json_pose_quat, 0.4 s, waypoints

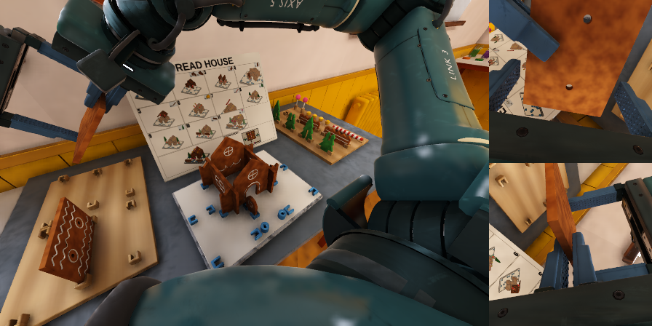R 434 13 261, 51 61 -61, 0 71 71, 7. L 469 42 243, 0 -70 -71, 1 71 -70, 105. Base. Head -32 43. Camera 100 -44 363, 62 -39 -68, -53 -85 0
{"right": {"position": [0.434, 0.013, 0.261], "rotation": [0.247, 0.102, 0.891, 0.369], "gripper": 0.007}, "left": {"position": [0.469, 0.042, 0.243], "rotation": [0.001, 0.004, 0.925, -0.380], "gripper": 0.105}, "base": [0.000, 0.000, 0.000], "head": [-0.563, 0.746]}

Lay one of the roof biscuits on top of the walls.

{"right": {"rotation": [0.247, 0.101, 0.890, 0.369]}, "left": {"position": [0.464, 0.090, 0.283], "rotation": [0.001, -0.007, 0.932, -0.363]}}
